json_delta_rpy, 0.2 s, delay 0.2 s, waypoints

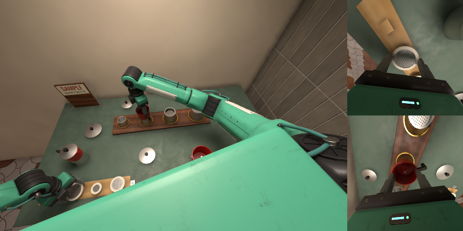R 598 -25 146, 0 0 -100, -97 -23 0, 60. L 340 375 32, 0 0 -100, 61 -79 0, 74. Base. Camera 119 -24 718, 53 -21 -82, -36 -93 0

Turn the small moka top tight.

{"right": {"position": {"x": 0.8, "y": 0.1, "z": -4.0}, "rotation": {"roll": 0.4, "pitch": -0.1, "yaw": -12.0}, "grip": 0.54}, "left": {"position": {"x": 0.9, "y": -0.2, "z": 0.2}, "rotation": {"roll": -0.1, "pitch": -0.7, "yaw": 0.1}, "grip": 0.58}, "base": {"forward": -0.1, "left": 0.1, "turn_left": 0.0}}
